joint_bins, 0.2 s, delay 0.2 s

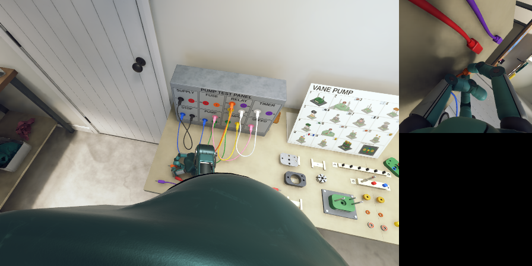R joints -18 2 80 10 -81 -82, 347 220 857, -12 75 -65, -9 64 76, 20, tips 0 29 106, 12 7 149, -11 6 149. Torso joints 836. Base. Head 18 61. Camera 93 21 1713, 47 15 -87, 32 -95 0

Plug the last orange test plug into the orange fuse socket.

130 125 139 128 120 131 9 128 128 128 128 128 128 128 128 128 128 128 128 128 128 128
